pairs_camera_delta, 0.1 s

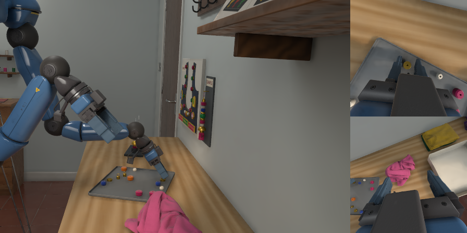R -166 43 908, 67 74 10, -3 16 -99, 94. L -48 243 1440, 52 82 23, 16 17 -97, 35. Camera 515, 5 -99 -16

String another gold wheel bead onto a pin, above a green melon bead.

R: position x=+0 y=+0 z=+0 | L: position x=+0 y=+11 z=+2 rotation rx=+0.0 ry=+0.0 rz=-0.1 grip=-35
